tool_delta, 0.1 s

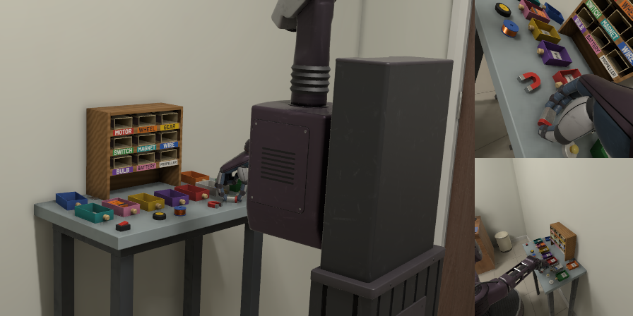R 7 433 1640, 0 100 0, -99 0 15, 23, tips 13 21 105, 20 56 106, 6 56 105, -8 33 56, -18 33 50. Base. Camera 1297, 1 20 98, 100 -5 0

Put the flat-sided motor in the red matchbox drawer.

R500500500500500500485t500504499i500499499m500499499r500500500l500500500 B500500500
